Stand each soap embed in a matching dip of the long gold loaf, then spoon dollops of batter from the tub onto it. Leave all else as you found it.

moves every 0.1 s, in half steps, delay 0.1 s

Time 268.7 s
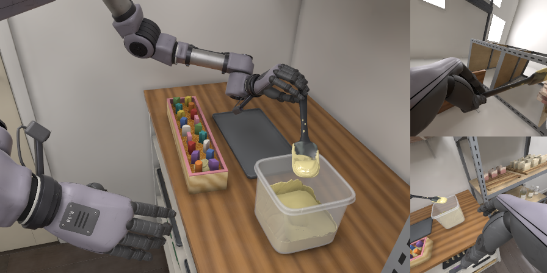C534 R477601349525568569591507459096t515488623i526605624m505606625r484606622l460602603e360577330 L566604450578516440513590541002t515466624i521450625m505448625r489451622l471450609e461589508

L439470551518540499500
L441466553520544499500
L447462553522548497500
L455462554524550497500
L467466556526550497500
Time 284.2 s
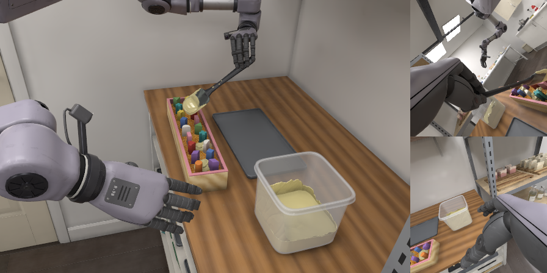C534 R487601361523568570593507463096t515488623i526605624m505606625r484606622l460602603e371577337 L534608508503573432537563569002t516466624i521450625m505448625r489450622l471450609e469568549

hold
hold
L498500496508494502500
L498500494520486505500
L500500494536474508500
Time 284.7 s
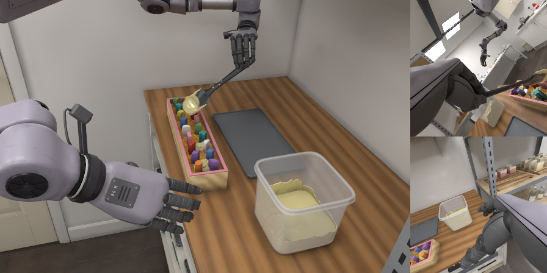C534 R487601361523568570593507463096t515488623i526605624m505606625r484606622l460602603e371577337 L534609507504576435535560572002t516466624i521450625m505448625r489450622l471450609e468568550

L500500490548466510500
L501500486555460513500
L501498484558458511500
L503498482556458511500
L503498482552460509500t505467484i498522488
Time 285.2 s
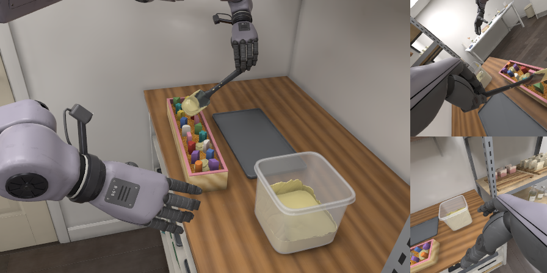C534 R487601361523568570593507463096t515488623i526605624m505606625r484606622l460602603e371577337 L535610506510597477503523597002t516466624i521450625m505448625r489451622l471450609e457562560

L507500478550462508500
L509502478550462508500
L509504478548464510500
L507502482544468510500
L505502486532476508500
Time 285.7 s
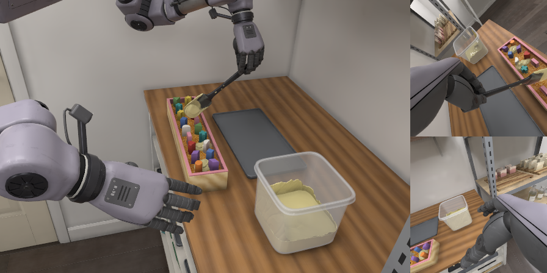C534 R487601361523568570593507463096t515488623i526605624m505606625r484606622l460602603e371578337 L536610503502598521471481594002t515466624i521449625m505448625r489451622l471450609e457580543

L502502490522486505500
L500502496512494505500
hold
hold
hold
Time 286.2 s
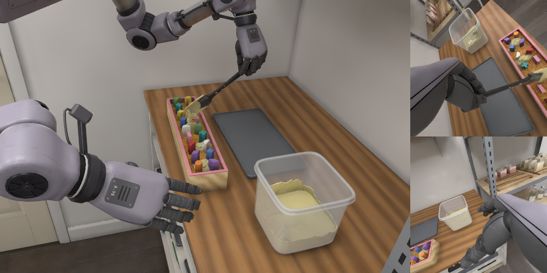C534 R487601361523568570593507463096t515488623i526605624m505606625r484606622l460602603e371577337 L537610502497594534463468587002t515466624i521449625m505448625r489451622l471450609e460589524

hold
hold
hold
hold
hold
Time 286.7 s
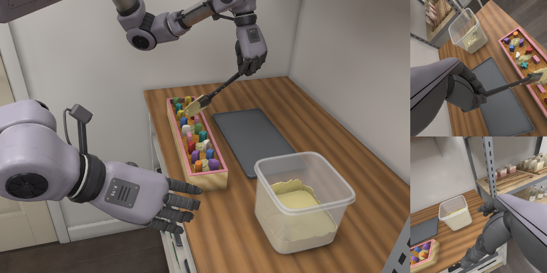C534 R487601361523568570593507463096t515488623i526605624m505606625r484606622l460602603e371577337 L536610502497594534463468587002t515466624i521449625m505448625r489451622l471450609e461589524

hold
L500500504496504498500
L498498508488508497500
L495496516478516495500
L493494518468524494500
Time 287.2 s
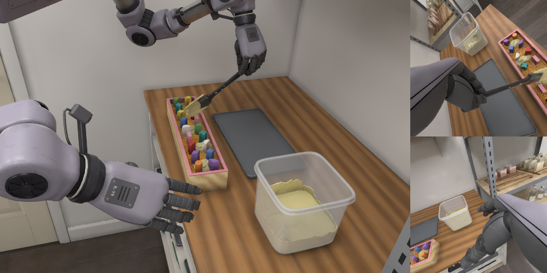C534 R487601361523568570593507463096t515488623i526605624m505606625r484606622l460602603e371577337 L536610502499596529466473590002t515466624i521449625m505448625r489451622l471450609e459588529

L491492520460530492500
L491490520454532492500
L493490518452534492500
L497490514450532492500
L502486510448532489500
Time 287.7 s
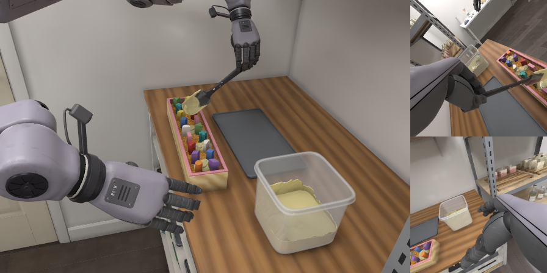C534 R487601361523568570593507463096t515488623i526605624m505606625r484606622l460602603e371577337 L535609505509599492492508599002t515466624i521449625m505448625r489451622l471450609e455566558

L506480508445532487500
L514468493439522481500
L523458475435510477500
L526452457441494473500
L525450443449482471500
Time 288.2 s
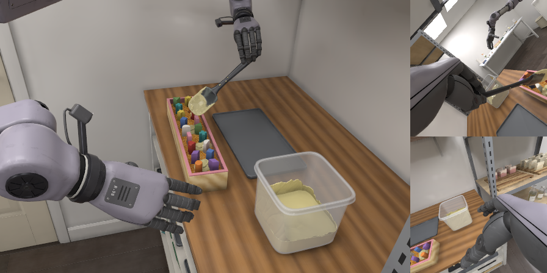C534 R487601361523568570593507463096t515488623i526605624m505606625r484606622l460602603e371577337 L538600501519580443515555582002t515466624i521450625m505448625r489451622l471450609e458560561

L517454431461472470500
L516460423469466470500
L522474415479464473500
L532486412487462477500
L548492414491462482500
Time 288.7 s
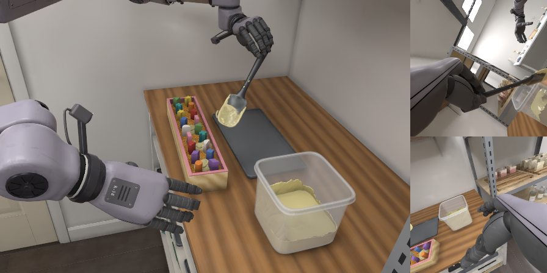C534 R487601361523568570593507463096t515488623i526605624m505606625r484606622l460602603e371577337 L546590482553553434512572568002t515466624i521450625m505448625r489450622l471450609e453563561

L562494423495464484500
L573492434497466486500
L579492438499468488500
L587494442500470492500
L591496446500472494500
